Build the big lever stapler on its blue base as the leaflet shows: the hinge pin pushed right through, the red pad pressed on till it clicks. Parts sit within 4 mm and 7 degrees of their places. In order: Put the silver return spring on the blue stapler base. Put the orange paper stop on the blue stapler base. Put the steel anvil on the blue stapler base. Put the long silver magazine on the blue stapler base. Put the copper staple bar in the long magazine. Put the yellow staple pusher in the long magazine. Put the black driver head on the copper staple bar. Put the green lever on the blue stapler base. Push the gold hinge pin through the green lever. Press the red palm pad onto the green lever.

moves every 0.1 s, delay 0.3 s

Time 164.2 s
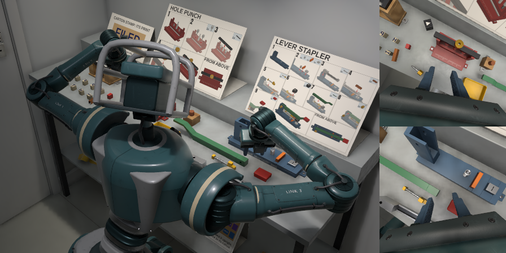C535 R554725527497591541600499509046e598688445 L442698610519591536589500454039e375685559

R469499500500482500500
R470499500499482501500
R470500500499482501500e496498517
R470500500500482500500
R470499500500482500503
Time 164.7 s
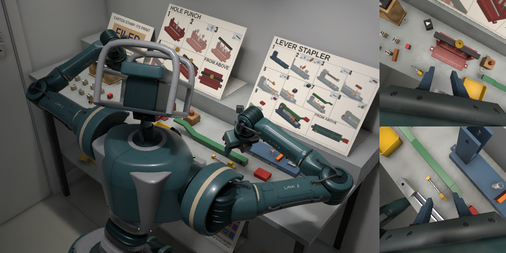C535 R538724527483591537591500542049e596688453 L442698610519591536589500454039e375685559

R469499500500482500500
R470499501500482500500
R472500500500483500500
R476501500500485500500
R484506500500490500500
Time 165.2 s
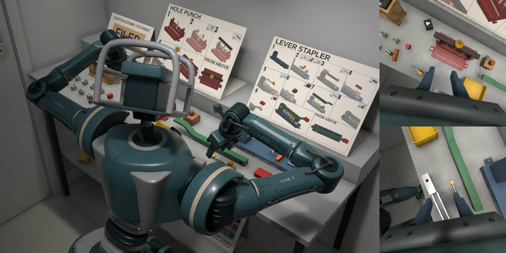C535 R521724527472591529571500570052e592688464 L442698610519591536589500454039e375685559

R492511500500495501500
R497509500
R499503500500500500500
hold
hold
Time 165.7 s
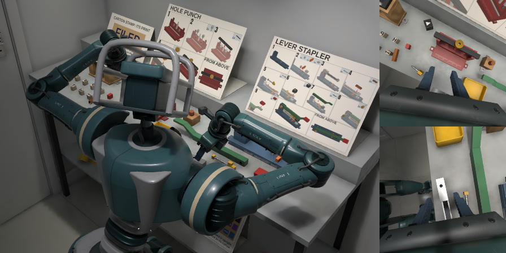C535 R514727527467591524559500581052e590690469 L443698610519591536589500454039e375685559

hold
R500511500
R499522500
R499525500
R500522500
R500518501
